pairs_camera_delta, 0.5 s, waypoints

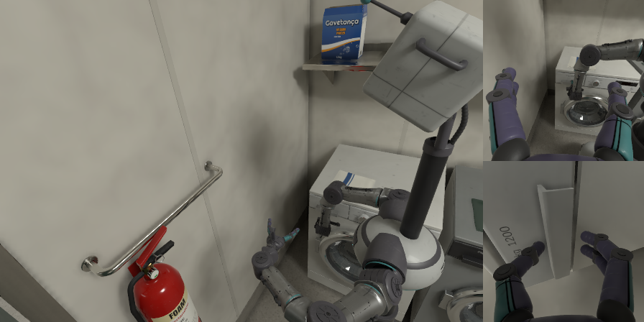R 466 287 1374, 43 -23 87, -1 97 26, 34, tips 0 -24 95, 8 21 96, -8 21 96. L 142 223 871, 46 -48 75, 89 18 -43, 83, tips 0 50 96, 8 -49 97, -8 -49 97. Camera 1803, -13 -83 -54

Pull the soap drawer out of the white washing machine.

R: position x=+7 y=-7 z=+11 rotation rx=+0.0 ry=-0.1 rz=+0.0 grip=+11 thumb thumb_x=+0 thumb_y=-4 thumb_z=+1 index index_x=+0 index_y=+6 index_z=+1 middle middle_x=+0 middle_y=+6 middle_z=+1 | L: position x=+0 y=+0 z=+0
